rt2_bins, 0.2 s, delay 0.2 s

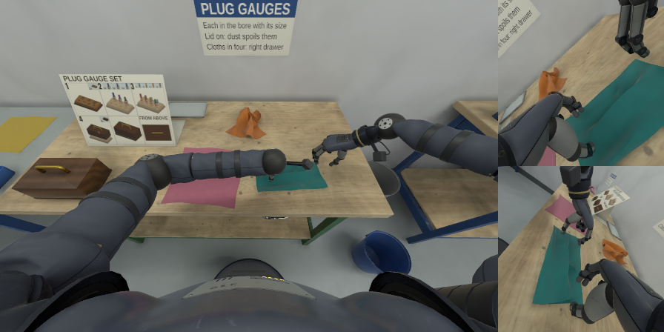R 509 -293 982, 0 1 -100, 33 94 1, 38, tips 15 22 124, 24 74 125, 6 75 125, -10 40 65, -21 39 59. L 493 -87 944, 0 0 -100, -100 8 0, 58, tips 15 -11 124, 23 -86 126, 6 -82 125, -10 -40 66, -21 -39 60. Base. Head 0 54. Camera 123 0 1493, 58 0 -81, 0 -100 0

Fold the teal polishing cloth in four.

0 126 127 130 127 128 150 154 128 129 128 128 128 128 128 128 128 128 128 128 128 128 128 128 125 128 128 128 128 127 128 127 128 128 130 128 128 129 128 128 128 128 128 128 128 128 128 128 128 128
